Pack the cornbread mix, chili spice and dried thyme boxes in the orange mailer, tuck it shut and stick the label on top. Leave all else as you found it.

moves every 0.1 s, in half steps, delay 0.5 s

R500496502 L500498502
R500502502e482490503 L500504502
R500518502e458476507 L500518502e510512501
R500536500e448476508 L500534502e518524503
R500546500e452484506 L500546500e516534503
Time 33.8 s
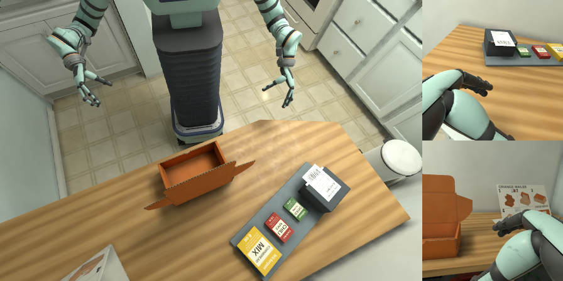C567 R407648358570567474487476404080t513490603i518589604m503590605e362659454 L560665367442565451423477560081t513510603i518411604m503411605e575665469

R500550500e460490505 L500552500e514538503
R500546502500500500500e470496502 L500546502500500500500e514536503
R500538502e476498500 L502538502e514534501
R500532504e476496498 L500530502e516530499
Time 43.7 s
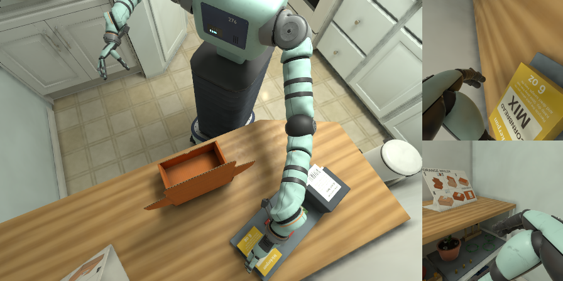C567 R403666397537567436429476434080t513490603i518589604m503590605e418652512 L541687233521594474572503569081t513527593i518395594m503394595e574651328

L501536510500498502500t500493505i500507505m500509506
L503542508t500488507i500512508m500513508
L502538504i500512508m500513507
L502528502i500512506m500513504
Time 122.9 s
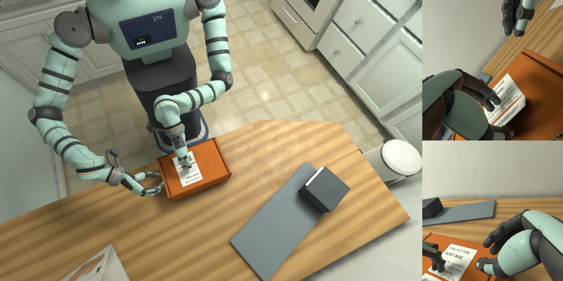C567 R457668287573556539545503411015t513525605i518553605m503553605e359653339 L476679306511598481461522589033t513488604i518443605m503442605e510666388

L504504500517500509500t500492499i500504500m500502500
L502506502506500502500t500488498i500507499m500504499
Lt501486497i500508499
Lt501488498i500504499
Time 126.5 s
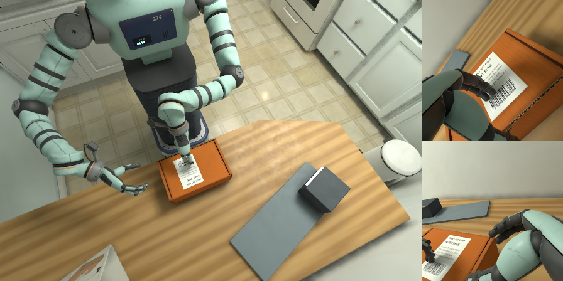C567 R441663290573556539545503411060t512503605i518576605m503575605e346650345 L475678316497599510460490591064t513499605i518423605m503421606e519654383

L452504476m501499501
L477502468
L507502467
L533504487
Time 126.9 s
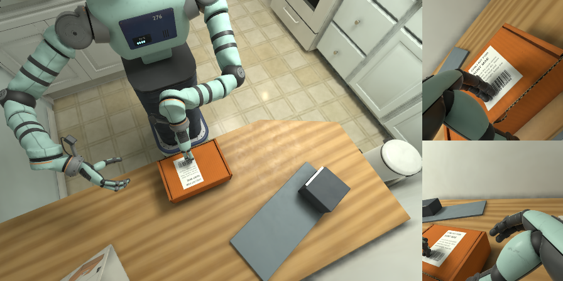C567 R428659293573556539545503411064t512501605i518577605m503577605e336646350 L474680318496600509460490591063t513499605i517423605m503423605e519656384

L549504510i501497500m500496501
L556504524i500497500
L554504522i500498500m499496501
L542504499
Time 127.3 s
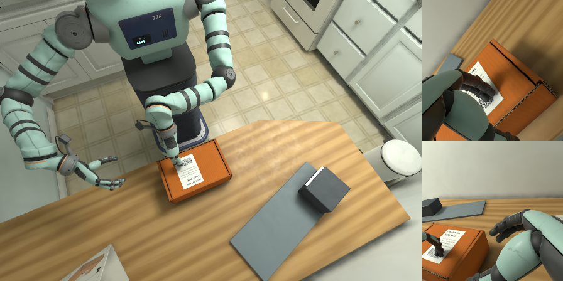C567 R426659293573556539545503411064t512501605i518577605m503577605e335646351 L466680313497600509460490591063t513499605i517423605m503424605e511652379

L526504472i500501500m498496500
L493504466
L464504473m499494500
L448504478i500499500
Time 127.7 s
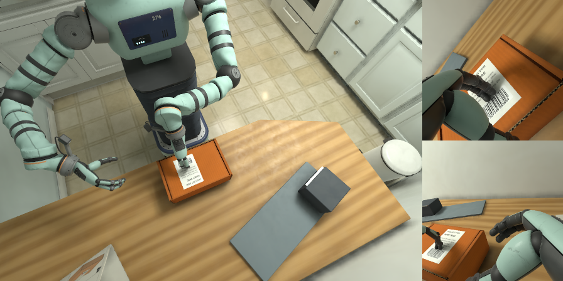C567 R426659293573556539545503411064t512501605i518577605m503577605e335646351 L474679312496600508460491591063t513499605i518422605m505424605e517653382

L452504478m501496501
L478504470m501498501
L507504465i501499500m502498501
L533504485m501498501
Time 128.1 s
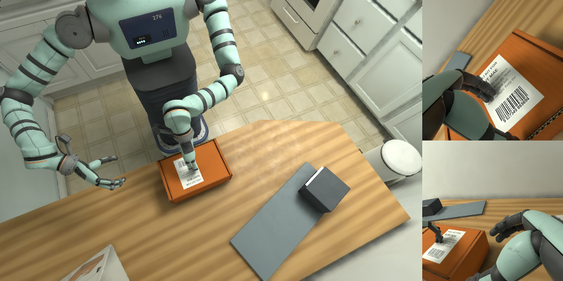C567 R426659293573556539545503411064t512501605i518577605m503577605e335646351 L478679308496600509460490591063t513499605i518424605m503423605e518652381

L549504510m501496501
L558506523
L556506522
L544504499
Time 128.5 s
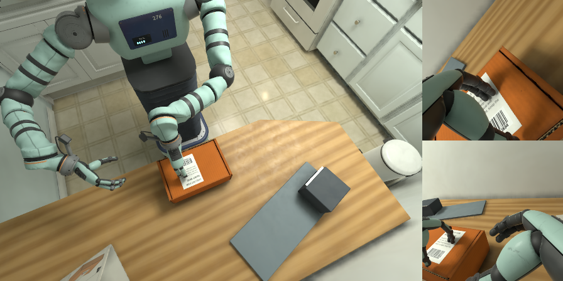C567 R426659293573556539545503411064t512501605i518577605m503577605e335646351 L470679302497600509460490591064t513499605i517424606m502421605e509647377

L526504472
L493504466i500501500m498496500
L464506473m498494500
L448506478m499494500
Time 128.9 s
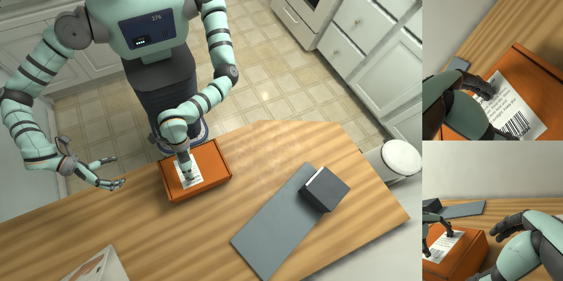C567 R426659293573556539545503411064t512501605i518577605m503577605e335646351 L478679302496600508460491591064t513499605i518422605m505422605e515649379

L450502482
L467482493500502500500
L486460505496502498500e502482494
L496452520484500495500m501502500
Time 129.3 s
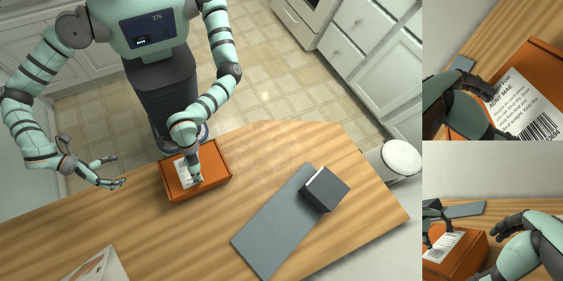C567 R426659293573556539545503411064t512501605i518577605m503577605e335646351 L484679299496600509460490591063t513499605i518422605m504425605e515646378

L499458536473500490500m501504500
L499466542469500486500
L497470540469500484500
L493472539469500484500
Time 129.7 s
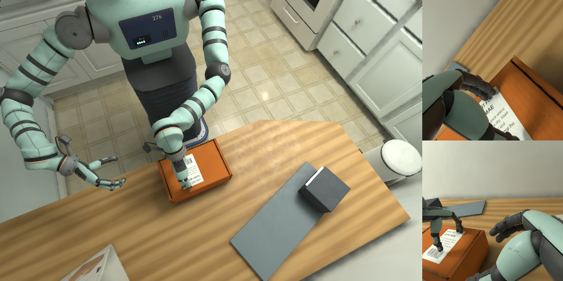C567 R426659293573556539545503411064t512501605i518577605m503577605e335646351 L474678294497600509460490591066t513499605i518423605m502419605e505642374

L493474539469500486500
L495474539469500486500
L497474540469500484500
L497474538469500486500
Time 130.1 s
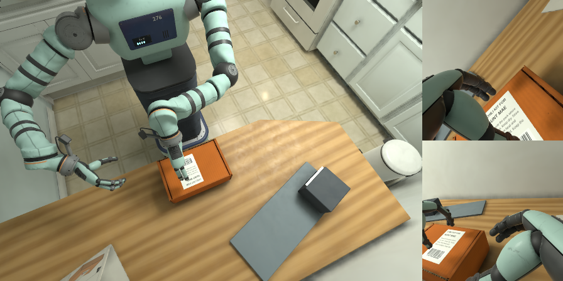C567 R426659293573556539545503411064t512501605i518577605m503577605e335645351 L473669299504600491460510591064t513499605i518423605m503421605e513645377

L497476534471500488500
L496482526479498490500
L497488518485498493500
L499492510
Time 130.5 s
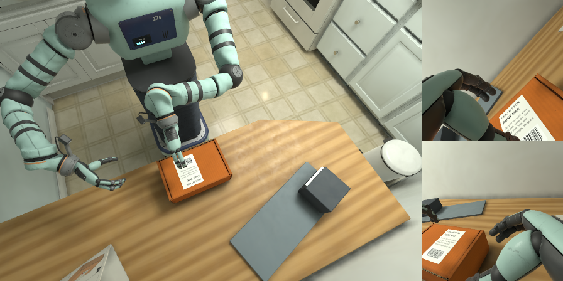C567 R426659293573556539545503411064t512501605i518577605m503577605e335646351 L472663306514593467463536586064t513499605i518423605m503422605e518651381

L500496506498500498500
hold
hold
hold
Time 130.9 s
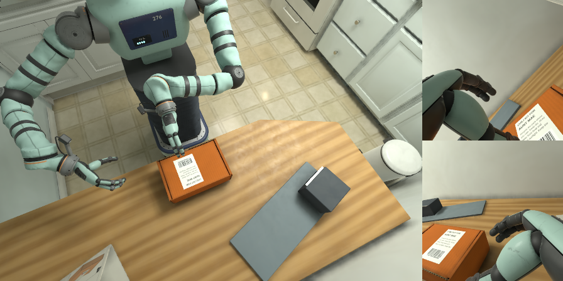C567 R426659293573556539545503411064t512501605i518577605m503577605e335646351 L471658313522583449467556576064t513499605i518423605m503422605e520655383

hold
L502498502
R502496504
L502498502
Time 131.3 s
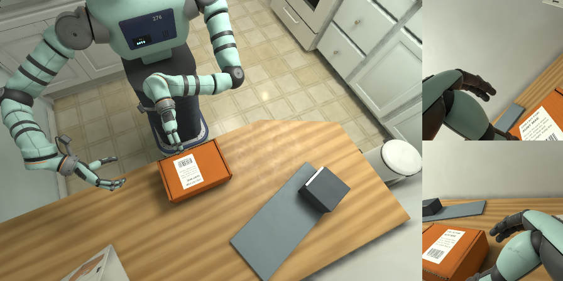C567 R426659293573556539545503411064t512501605i518577605m503577605e335646351 L471657313524581446468559574064t513499605i518423605m503422605e520656384

hold
hold
hold
hold
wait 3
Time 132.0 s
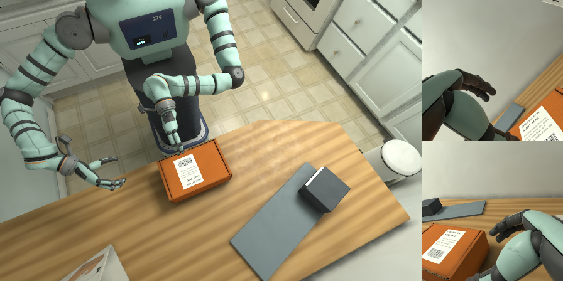C567 R426659293573556539545503411064t512501605i518577605m503577605e335646351 L472658313524581446468559574064t513499605i518423605m503422605e520656384

hold
hold
hold
hold
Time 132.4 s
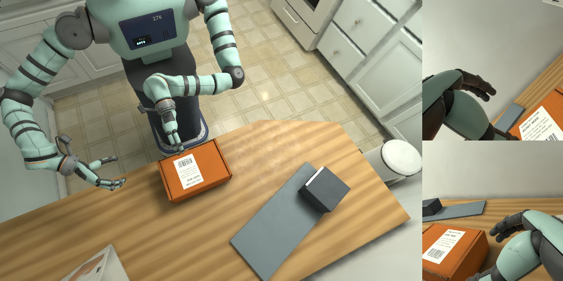C567 R426659293573556539545503411064t512501605i518577605m503577605e335646351 L472658313524581446468559574064t513499605i518423605m503422605e520656384

hold
hold
hold
hold
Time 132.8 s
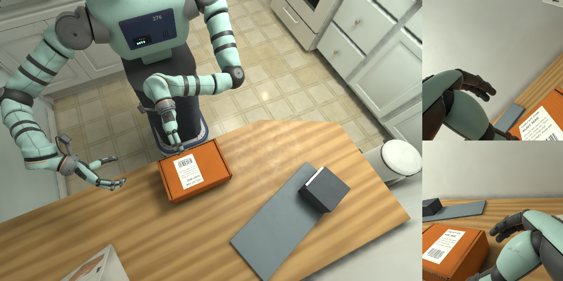C567 R426659293573556539545503411064t512501605i518577605m503577605e335646351 L472658313524581446468559574064t513499605i518423605m503422605e520656384

done
